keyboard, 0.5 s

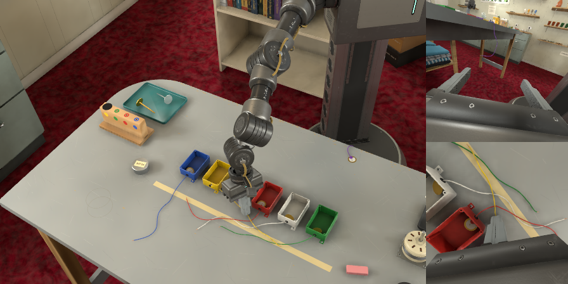R -5 1197 825, 4 97 -24, -86 -8 -51, 0. L 674 1318 1088, -99 13 7, 7 3 100, 110. Camera 2062, -6 73 68, 100 8 0

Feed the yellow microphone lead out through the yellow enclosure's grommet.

R> a9 r37 k5 e5 j2
